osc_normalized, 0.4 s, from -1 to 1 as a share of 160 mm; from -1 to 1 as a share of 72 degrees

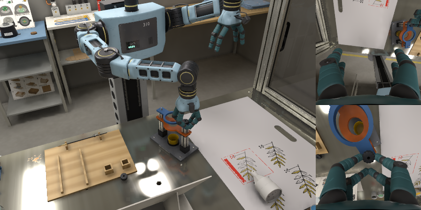R 582 -39 171, 0 0 -100, 26 97 0, 20, tips 19 -17 130, 19 19 130, -19 5 126, -19 -5 126. L 481 216 406, 0 0 -100, 0 -100 0, 112, tips 19 66 131, 19 -66 131, -19 -66 131, -19 66 131. Base. Camera 1202 -488 794, -73 38 -57, 49 87 -4

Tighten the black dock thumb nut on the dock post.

[-0.006, -0.010, -0.001, 0.000, 0.002, -0.041, 0.91, 0.000, 0.000, 0.000, 0.000, 0.000, 0.000, 0.000, 0.000, 0.000, 0.000, 0.000, 0.000, 0.000, 0.000, 0.000, 0.000, 0.000, 0.000, -1.00, 0.000, 0.000, 0.000, 0.000, 0.000, 0.000, 0.000, 0.000, 0.000, 0.000, 0.000, 0.000, 0.000, 0.000, 0.000]
